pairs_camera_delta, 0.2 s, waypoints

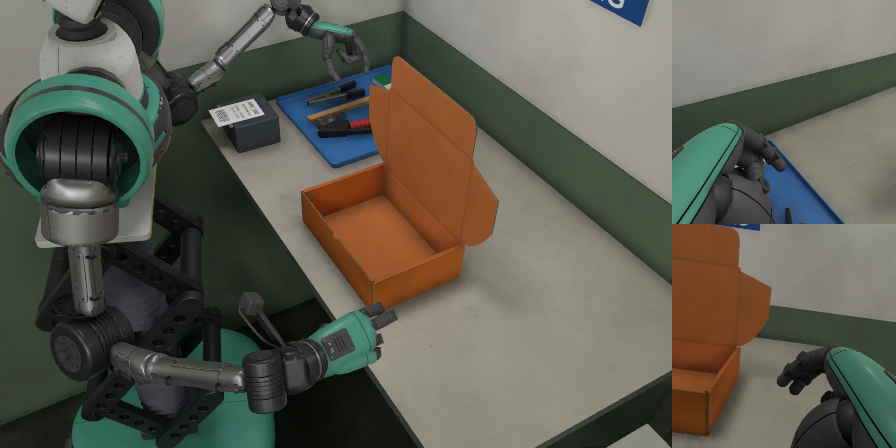R 33 159 1029, 20 11 97, 88 -46 -13, 66, tips 15 6 124, 24 87 126, 6 88 125, -10 40 66, -22 39 60. L 35 -345 1530, 29 95 12, -95 30 -4, 35, tips 15 -12 124, 15 -81 126, 6 -44 74, -10 -41 66, -21 -39 60. Base. Camera 957, -1 -73 -68

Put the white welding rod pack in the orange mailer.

R: position x=+0 y=+0 z=+0 grip=+1 thumb thumb_x=+0 thumb_y=+0 thumb_z=+0 index index_x=+0 index_y=+0 index_z=+0 middle middle_x=+0 middle_y=+0 middle_z=+0 ring ring_x=-1 ring_y=+0 ring_z=+0 little little_x=+1 little_y=-1 little_z=+0 | L: position x=+51 y=-13 z=+59 rotation rx=+2.5 ry=-9.1 rz=-1.6 grip=+1 thumb thumb_x=+0 thumb_y=+1 thumb_z=+0 index index_x=+0 index_y=+1 index_z=+0 middle middle_x=+0 middle_y=+0 middle_z=+0 ring ring_x=+0 ring_y=+0 ring_z=+0 little little_x=+0 little_y=+0 little_z=+0 | base forward=+1 left=+0 turn_left=+0.0
